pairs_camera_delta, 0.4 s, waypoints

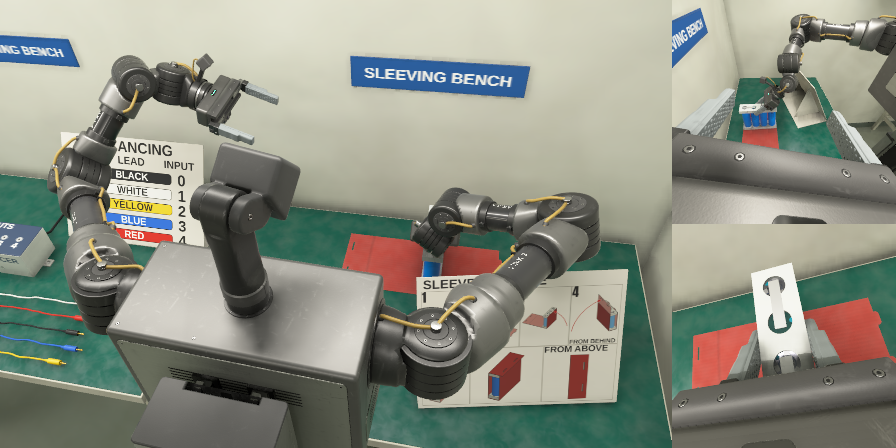R 248 20 1432, 19 -2 98, 98 11 -18, 49. L -157 -220 1206, 92 37 -10, -36 78 -51, 110. Base. Camera 1185, -6 -70 -71

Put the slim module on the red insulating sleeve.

R: position x=-1 y=+2 z=+0 rotation rx=+0.0 ry=-0.4 rz=-0.4 grip=+13 | L: position x=-1 y=+1 z=-2 rotation rx=+0.1 ry=+0.1 rz=-0.1 | base forward=+0 left=+0 turn_left=+0.0
